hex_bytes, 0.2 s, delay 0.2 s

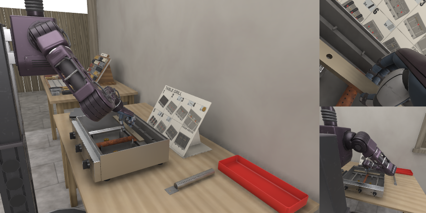R -152 435 1020, 0 100 0, 86 0 51, 19, tips 13 23 104, 21 54 105, 6 54 105, -8 34 48, -18 34 43. Base. Camera 537, 1 31 95, 100 -3 0

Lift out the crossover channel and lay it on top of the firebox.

8607DF7A17F9803689F2E800800800800800800800800800800800800800800800800800800
